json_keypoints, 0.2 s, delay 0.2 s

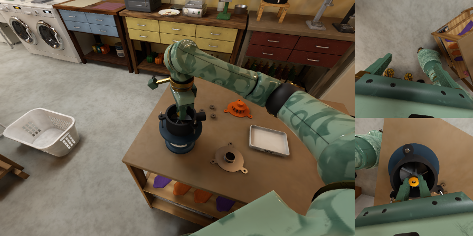R 465 -190 176, 0 0 -100, 99 -13 0, 23. L 404 402 358, 0 0 -100, 0 -100 0, 110. Base. Head -23 48. Camera 122 -31 574, 61 -26 -74, -39 -92 0
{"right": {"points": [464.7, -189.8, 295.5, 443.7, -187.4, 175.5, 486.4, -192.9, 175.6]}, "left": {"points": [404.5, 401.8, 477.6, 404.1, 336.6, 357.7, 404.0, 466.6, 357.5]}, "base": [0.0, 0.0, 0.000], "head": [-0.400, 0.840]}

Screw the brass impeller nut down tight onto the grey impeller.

{"right": {"points": [464.6, -189.2, 295.1, 453.4, -178.6, 175.1, 475.8, -200.8, 175.2]}, "left": {"points": [404.3, 401.8, 477.7, 403.9, 336.6, 357.8, 403.8, 466.6, 357.6]}, "base": [-0.1, 0.0, 0.000]}
